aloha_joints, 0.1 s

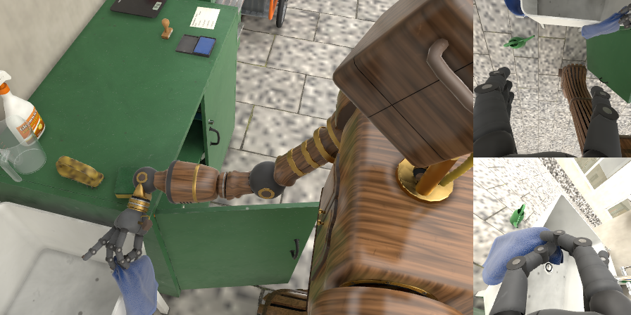R joints 31 -10 51 61 -80 -54, 619 82 920, 2 93 -37, 65 26 71, 2, tips 0 -2 141, 23 -8 138, 0 18 148, -23 86 142. L joints -10 141 121 133 -57 112, 435 370 1234, 0 0 -100, 0 -100 0, 126, tips 0 76 145, 23 -74 147, 0 -74 147, -23 -74 147. Torso joints 853. Camera 256 346 1910, 12 -56 -82, -97 -24 2
[-0.173, 2.459, 2.105, 2.314, -1.002, 1.959, 1.00, 0.000, 0.076, 0.145, 0.023, -0.074, 0.147, 0.000, -0.074, 0.147, -0.023, -0.074, 0.147, 0.546, -0.171, 0.891, 1.064, -1.401, -0.938, 0.02, 0.000, -0.002, 0.141, 0.023, -0.008, 0.138, 0.000, 0.018, 0.148, -0.023, 0.086, 0.142, 0.853]

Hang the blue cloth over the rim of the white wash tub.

[-0.174, 2.459, 2.105, 2.316, -1.003, 1.958, 1.00, 0.000, 0.076, 0.145, 0.023, -0.074, 0.147, 0.000, -0.074, 0.147, -0.023, -0.074, 0.147, 0.597, -0.179, 0.799, 1.045, -1.294, -0.934, 0.00, 0.000, 0.014, 0.130, 0.023, -0.008, 0.138, 0.000, -0.011, 0.135, -0.023, 0.088, 0.140, 0.853]
